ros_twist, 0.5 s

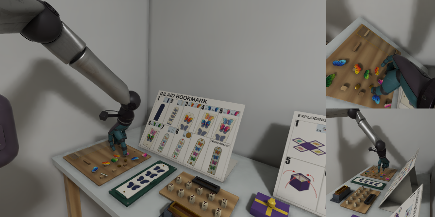R 625 52 39, -10 -19 -98, 46 86 -22, 49, tips 15 1 124, 15 87 121, 6 44 74, -10 40 66, -21 39 60. Base. Camera -6 -306 423, 93 25 -26, 27 -96 4

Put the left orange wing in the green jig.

twist: {linear: {x: 0.003, y: 0.009, z: 0.000}, angular: {x: 0.03, y: -0.11, z: -0.71}}
gripper: {position: 0.018}
thumb: {thumb_x: 0.004, thumb_y: 0.038, thumb_z: -0.032}
index: {index_x: 0.004, index_y: -0.037, index_z: -0.018}
middle: {middle_x: 0.000, middle_y: 0.000, middle_z: 0.000}
ring: {ring_x: 0.000, ring_y: 0.000, ring_z: 0.000}
little: {little_x: 0.000, little_y: 0.000, little_z: 0.000}
cmd_vel: {linear: {x: 0.000, y: 0.000}, angular: {z: 0.000}}
